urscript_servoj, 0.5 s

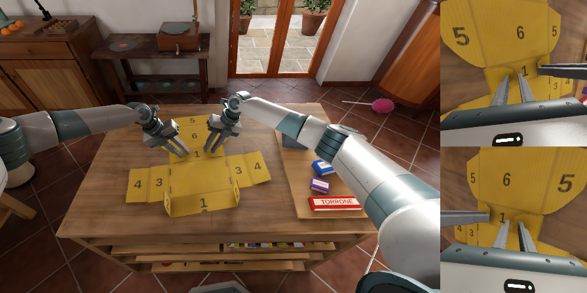R joints 60 23 -69 72 82 -71 39, 690 -50 31, -1 45 -89, 3 -89 -45, 25. L joints 78 26 -104 75 105 -49 41, 686 63 31, 1 -45 -89, 2 -89 45, 25. Torso joints 764. Base. Head -9 49. Camera 134 -11 686, 65 -10 -75, -15 -99 0
servoj([1.0497, 0.4065, -1.2092, 1.2604, 1.4370, -1.2334, 0.6756]) # right
rq_move(205) # right
servoj([1.3624, 0.4625, -1.8142, 1.3120, 1.8407, -0.8511, 0.7194]) # left
rq_move(205) # left
set_torso([0.764])
set_base([0.000, 0.000, 0.0000])
set_head([-0.1503, 0.8507])

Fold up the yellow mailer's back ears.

servoj([1.2081, 0.4365, -1.3006, 1.3976, 1.3761, -1.4353, 0.8624]) # right
rq_move(125) # right
servoj([1.5594, 0.4603, -1.9136, 1.4642, 1.7337, -1.0210, 0.9682]) # left
rq_move(125) # left
set_torso([0.768])
set_base([0.000, 0.000, -0.0001])
set_head([-0.1515, 0.8498])
